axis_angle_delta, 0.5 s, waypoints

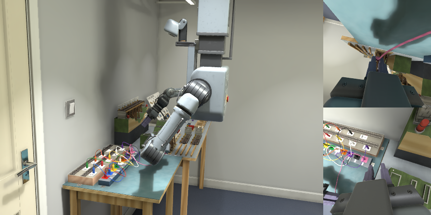R 472 -330 195, 55 33 -76, 51 -86 -1, 22. L 277 -193 68, -2 -85 -53, 100 1 -5, 10. Base. Camera -160 1652 735, 24 -95 -20, -97 -25 3

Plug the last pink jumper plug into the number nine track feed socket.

right position: 0.0 0.0 0.0
left position: 6.4 3.1 7.9; rotation: 0.21 0.86 0.46 30.3; gripper: 0.0
base: 0.0 0.0 0.0
